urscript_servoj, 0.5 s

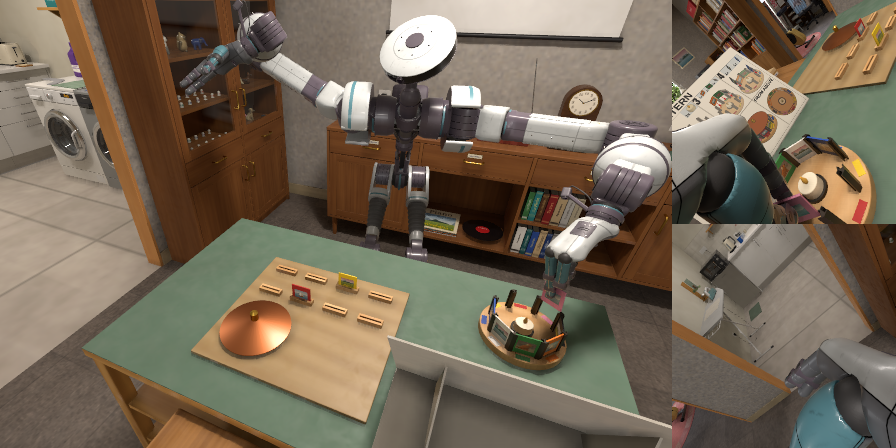R joints 79 119 -10 132 -108 99 0, 490 -608 462, 86 -35 -37, -49 -78 -40, 119, tips 21 -14 152, 30 130 154, 6 130 155. L joints 131 69 -92 100 97 -48 -19, 810 352 116, 19 1 -98, -69 71 -13, 0, tips 22 -48 153, 25 -66 155, 9 -56 79. Torso joints 275. Base. Camera 1464 -16 648, -83 -16 -53, -19 98 0
servoj([1.3831, 2.0802, -0.1803, 2.3021, -1.8915, 1.7197, 0.0043]) # right
rq_move(0) # right
set_thumb([0.021, -0.014, 0.152]) # right
set_index([0.030, 0.130, 0.154]) # right
set_middle([0.006, 0.130, 0.155]) # right
servoj([2.2948, 1.2007, -1.5987, 1.7432, 1.7014, -0.8359, -0.3295]) # left
rq_move(255) # left
set_thumb([0.022, -0.048, 0.153]) # left
set_index([0.025, -0.066, 0.155]) # left
set_middle([0.009, -0.056, 0.079]) # left
set_torso([0.275])
set_base([0.000, 0.000, 0.0000])

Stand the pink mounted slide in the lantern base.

servoj([1.3816, 2.0800, -0.1795, 2.3019, -1.8918, 1.7198, 0.0046]) # right
servoj([2.2610, 1.1759, -1.5869, 1.6701, 1.8079, -0.8720, -0.3729]) # left
set_thumb([0.022, -0.055, 0.151]) # left
set_index([0.027, -0.057, 0.152]) # left
set_middle([0.009, -0.055, 0.080]) # left
